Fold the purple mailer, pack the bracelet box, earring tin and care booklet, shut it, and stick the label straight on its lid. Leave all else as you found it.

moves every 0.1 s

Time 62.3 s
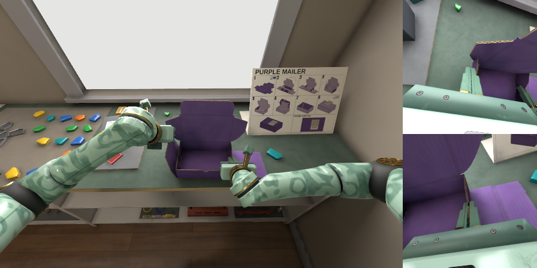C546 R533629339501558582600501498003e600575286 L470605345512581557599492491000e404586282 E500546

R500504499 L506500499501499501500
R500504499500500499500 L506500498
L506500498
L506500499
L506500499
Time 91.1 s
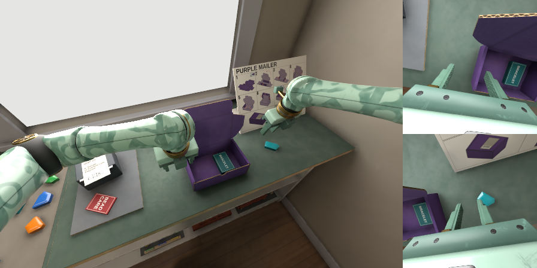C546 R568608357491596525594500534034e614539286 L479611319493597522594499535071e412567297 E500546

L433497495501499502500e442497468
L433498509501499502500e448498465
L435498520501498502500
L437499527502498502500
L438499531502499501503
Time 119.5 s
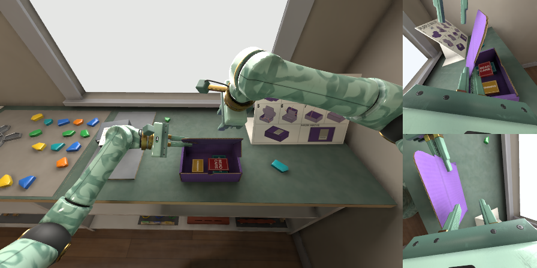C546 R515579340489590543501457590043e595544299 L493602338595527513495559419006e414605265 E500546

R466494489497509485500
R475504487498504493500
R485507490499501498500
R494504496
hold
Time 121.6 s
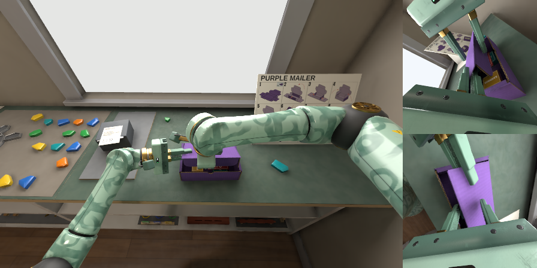C546 R505610328501592539501461592047e577553304 L493610332595516526496591458006e420614249 E500546

R503512488 L500511494510502501500
R508508475 L501506496504501501500
R508505476
R504502487
L498501502
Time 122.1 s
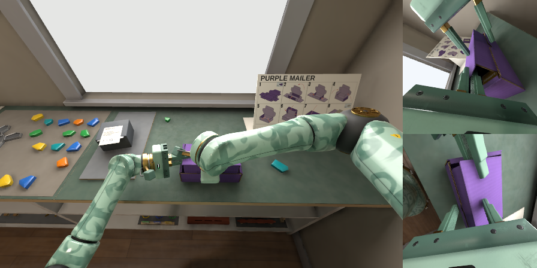C546 R507614321500591541501459591056e579555303 L493613330596513525495595468006e422615247 E500546

hold
L498501502498499500513
R501503497 L499500503497500504500
R501503496499501500500 L501500503495503511526
R501503497499502500500 L503500502494505517500
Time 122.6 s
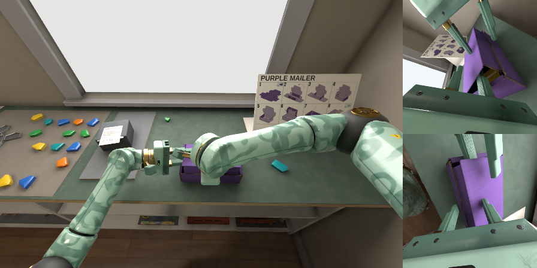C546 R508614320500591541502459591055e579555303 L494612331595521522488593465033e420613250 E500546

R500502499 L503504500493507520500
L497501499494506517500
L487498497495504512500
L480494495497502507500
L476491495499501503497
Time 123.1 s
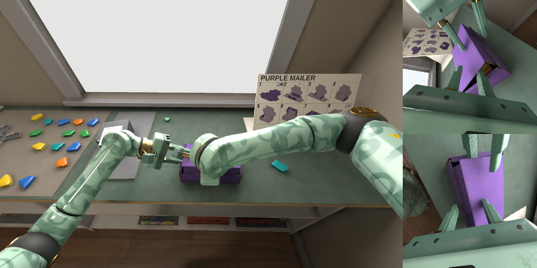C546 R508614319501591541503459591055e578555303 L488612329587548511460582459034e410605261 E500546

L475491495500501501497
L475492494
R500502499 L466495498503496499500e482498481
R500503499 L450498504507489498500e482501467
R500505498 L439500507510486497500e482502459
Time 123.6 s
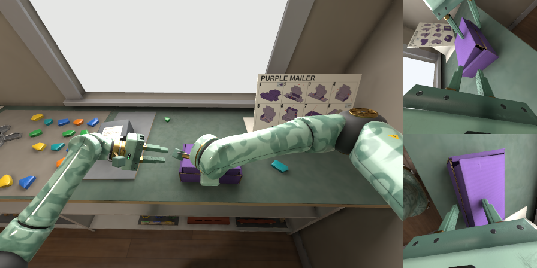C546 R508615319501591541503459591055e578555303 L467609330586545523466586461031e399603252 E500546

R500507498 L436501509512484497497
R500510497 L437501509512484497500
R500511498 L437500509511484497500
R500512498 L436500509511484497500e504505473
R500512498 L435500509511483497500e509507478
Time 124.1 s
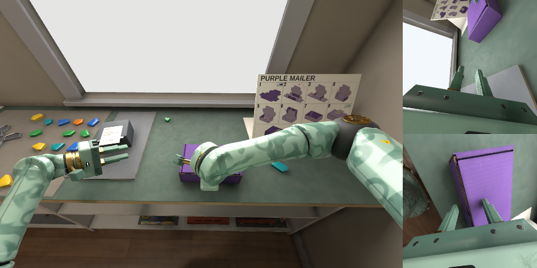C546 R508621318501591541503459591055e578559302 L433609335577531556481594473028e395604234 E500546

R500511499 L436500508511483497500e509507484
R500511499 L437500508511484497497e510507491
R501509499 L443503508511485497500
L453507507511487496500
L468512507511491494500
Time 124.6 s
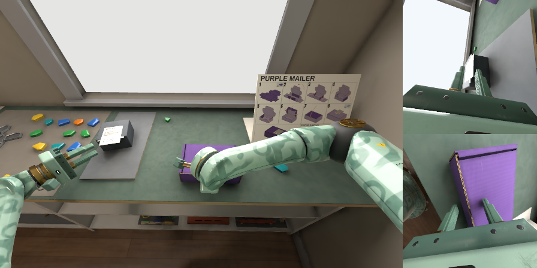C546 R508623319501590543503457590056e578561302 L403610339561512579493599490025e400608230 E500546

L485517506511495493500
L497515505509498494500
L501507503
hold
hold
hold
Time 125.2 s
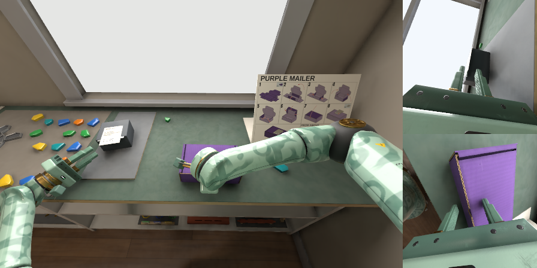C546 R508623319501590543503457590056e578561302 L400614340559500581500600500025e407611234 E500546

hold
hold
L500501502
hold
L500500501
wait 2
R501499499 L505500506
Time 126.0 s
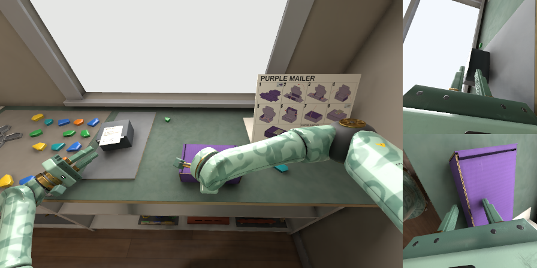C546 R508623319501590543503457590056e578561302 L400615341559500581500600500025e407611234 E500546

R502485500496500501489 L512500516
R510469505493498508500e531488495 L515499521
R523461508487496517484e560491482 L516499519500500500484
R532467517483496524500 L512499513
R536477529482495527494 L506500505500500500489
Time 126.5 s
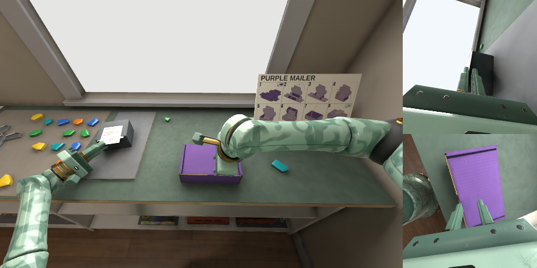C546 R514610320484594529506471596034e599557295 L407614349559500581500600500008e410612241 E500546

R533488536485495525500 L500500501
R527497538488497521496
R521502533490498516500
R516503525493498512500
R509502515496498508500
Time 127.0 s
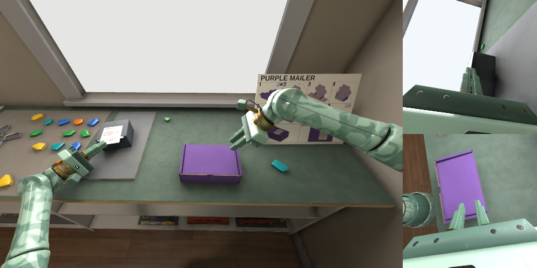C546 R530606339445583504505499600024e610562285 L407613350559499581500600502000e410612241 E500546

R504501506
hold
hold
hold
hold
R499500501
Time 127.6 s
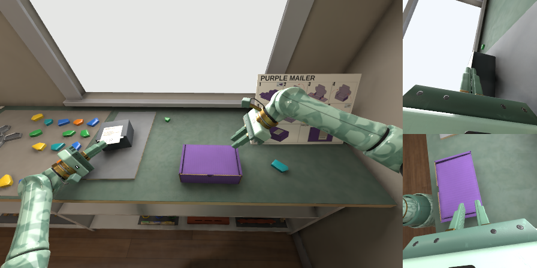C546 R531606341442581502504500600024e610563285 L407613350559498581500600502000e410612241 E500546

R499501501
R500501501
hold
hold
L500502499
L502493491
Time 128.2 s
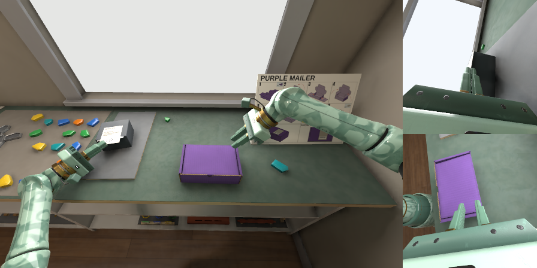C546 R531606341442582502504500600024e610563285 L407613349559499581500600501000e410612241 E500546

L507483483
L524481476499501501500
L543487475500503501500
L557495477500504500500
L564499478500505499500
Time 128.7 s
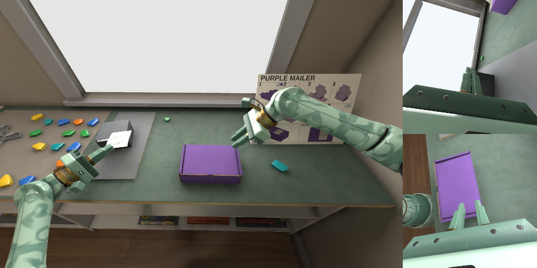C546 R531606341442582502504500600024e610563285 L424607338561501579499600499000e416615226 E500546

L566499478501505499500
L567499479501505500500
L567500482500505500500
L568500485500505500500
L568500489500505500500e539501492
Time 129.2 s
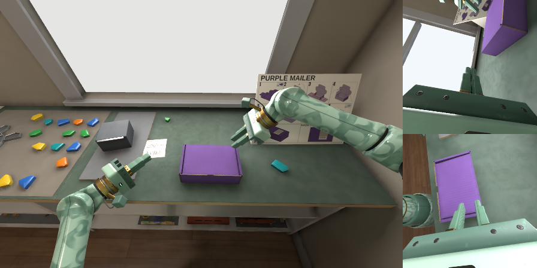C546 R531606341442582502504500600024e610563285 L461607327568500574500600500000e434617215 E500546

L569500493500505500500e533500497
L569500496500505500500e520499501
L567500498500505500500e505500506
L560500498500505500500e502501509
L553501497500504500500e502502511
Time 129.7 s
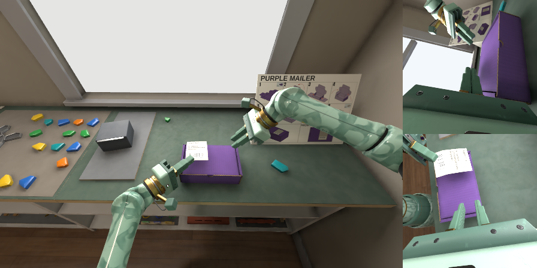C546 R531607341442582502504500600024e610563285 L497607325574500568500600500000e445618217 E500546

L541501498500503500500e501502511
L530501498500503500500e499502510
L516501499e499501507
Le499500503
hold
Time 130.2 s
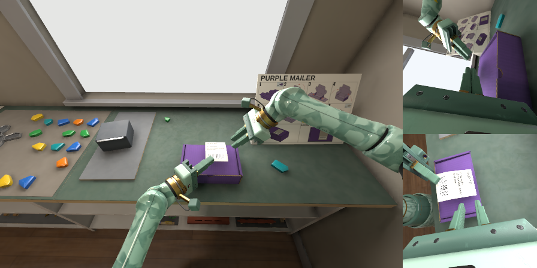C546 R531606341442582502504500600024e610563285 L511608324576500565500600500000e446618220 E500546

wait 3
L500500499
hold
L499500499
hold
hold
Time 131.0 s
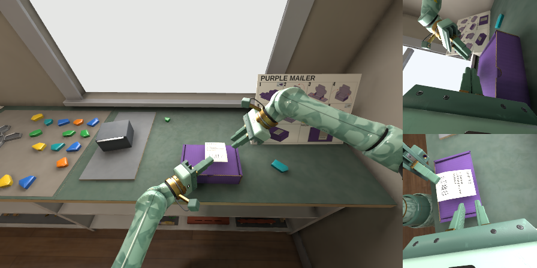C546 R531607341442582502504500600024e610563285 L511608324576500565500600500000e445618220 E500546

hold
R488503500500500499496 L501509499496500500500
R476506501500500499490 L502518499493501500500
R468509502 L501514499495501500500
R466512502
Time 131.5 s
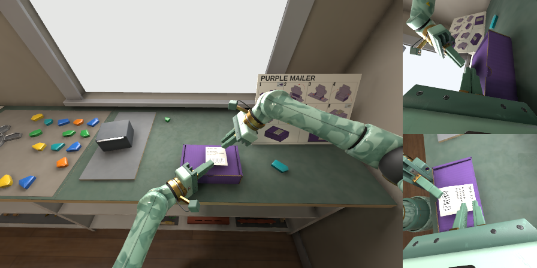C546 R520610342443582502504501600014e604564289 L511613324577504564500600493000e445618220 E500546

R474517501
R483519501
R492516500
R498511499501501500497
R500508499
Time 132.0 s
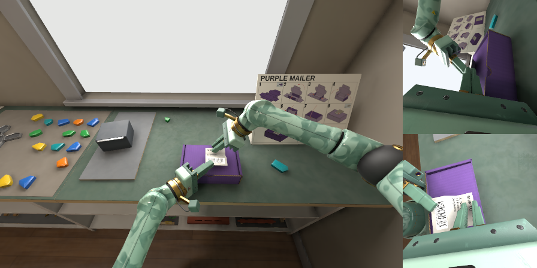C546 R514617343443582503505499600011e598569291 L511613324577505564500600493000e445618220 E500546

R500511499
hold
hold
hold
hold
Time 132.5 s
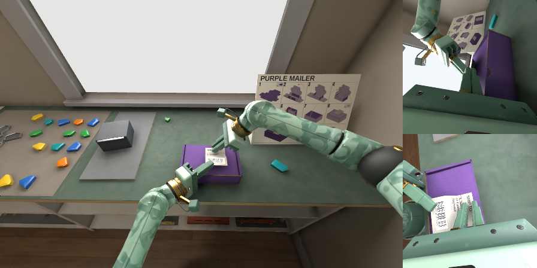C546 R514617343442581504505499600011e598570291 L511613324576505564500600493000e445618221 E500546

L500499500500500500514
hold
hold
hold
L499498497
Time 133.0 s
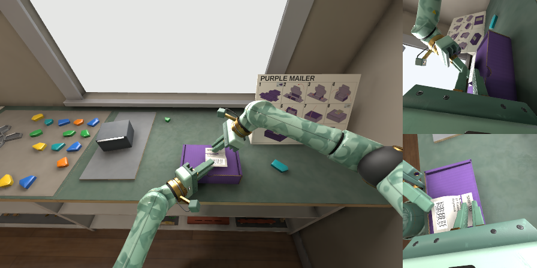C546 R514617343442581504505499600011e598570291 L511613324576505564500600493014e445618220 E500546

L496495490
L493495483
L491496476e492496476
R503511501499500498500 L489498474e490495474
L492500480e490495480
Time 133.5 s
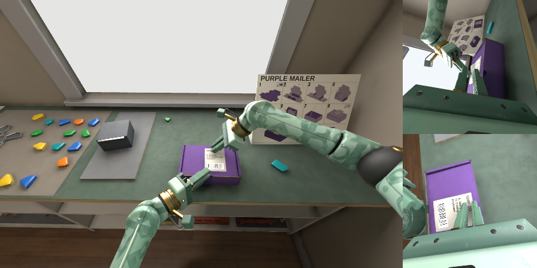C546 R513617343442581503504500600010e598570291 L507611313576505564500600493014e442617211 E500546

L495501488e492497487
R503511501500500498503 L498500495e496499495
R503511501 Le499500500
hold
hold
hold
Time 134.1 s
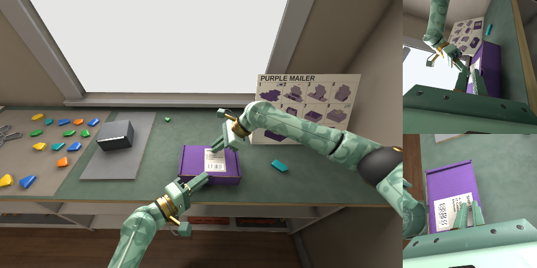C546 R513617342441581503504499600012e598570291 L506611311576505564500600493014e440616207 E500546

hold
hold
hold
L501501503
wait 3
R503501500 L490492502502500498507
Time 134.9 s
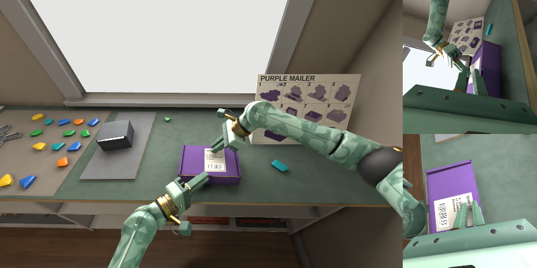C546 R513617342441581503504499600012e598570291 L506611311576505564500600493014e440616208 E500546

R503492496 L480482502504500495517e478499502
R500490484 L472475501506500493500e471498501
R499495474 L467471499507500492509e470496501
R499507480 L467470499507500492500e473496500
R500513493 L470473500507500492505e481496499
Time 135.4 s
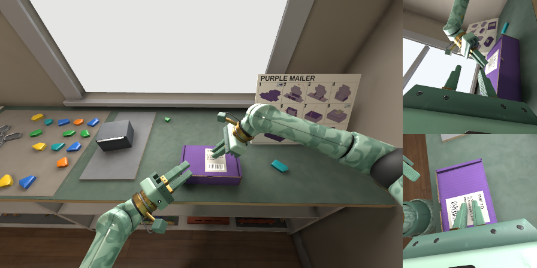C546 R514615335443582503505499600013e602569289 L493600311576491564510599502040e426615208 E500546

R501511499 L476479501506500493500
R501503500 L481483500504500495500
R501497498499500499500 L490490500502500497500
R500490495 L497497500501500499500
R499490484
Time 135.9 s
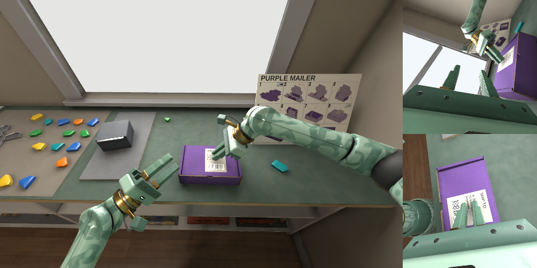C546 R513615333443582503505500600013e603569288 L483591311575479563520598509045e422613207 E500546

R499498475
R500508481
R500513493
R500510499
L500500500
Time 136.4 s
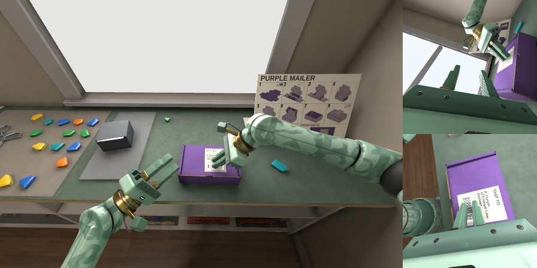C546 R513618326443582503504500600013e605570285 L483591311575479563520598510045e422614207 E500546

hold
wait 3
L500499499
hold
hold
hold
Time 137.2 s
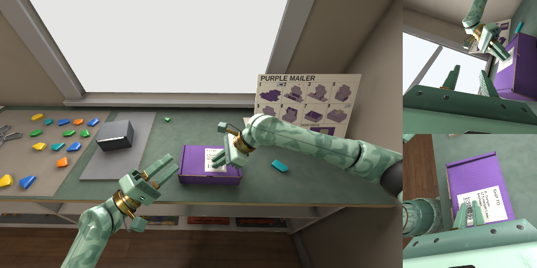C546 R513618326443582503504499600013e606570285 L483591311575479563520598510045e422613207 E500546

R503492500
R508479501499500500511
R522474505500500500500
R537479507500500500511
R546484508
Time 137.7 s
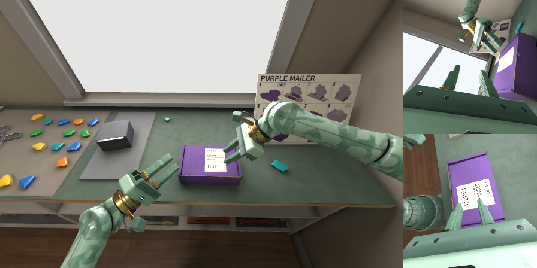C546 R525608328443582503505500600035e612565282 L483591311575479563520598510045e422613207 E500546

R547486508500500500509
R544487508
R539488507500500499506
R532491506
R524494504
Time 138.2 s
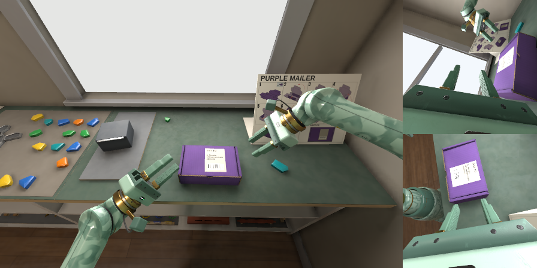C546 R546602331443582503505500600050e622559273 L483591311575479563520598510045e422613207 E500546

R513497502
hold
hold
hold
hold
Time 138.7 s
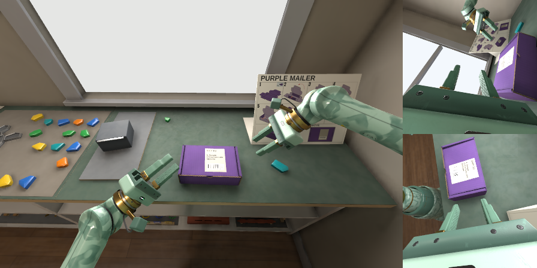C546 R549601332443582503505500600050e623558272 L483591311575479563520598509045e422613207 E500546

hold
hold
hold
hold
hold
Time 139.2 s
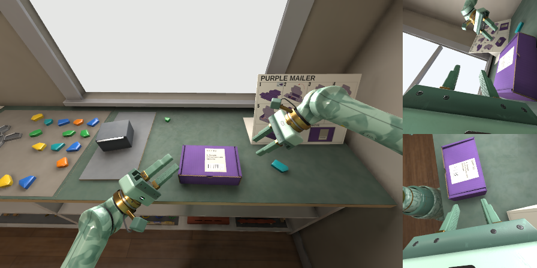C546 R548601332443582503505500600050e623558272 L483591311575479563520598509045e422613207 E500546

done
